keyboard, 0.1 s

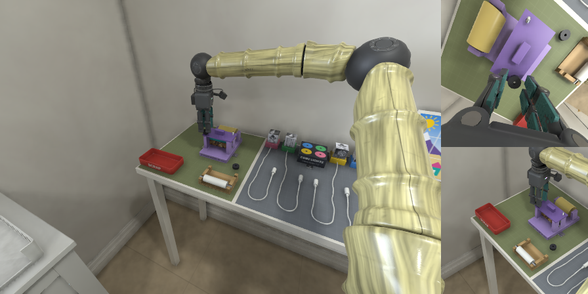R -61 370 707, 0 100 1, -15 1 -99, 35. Base. Head -25 34. Camera 497, 0 56 83, 100 0 0

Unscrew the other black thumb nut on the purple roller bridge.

> f3 s1
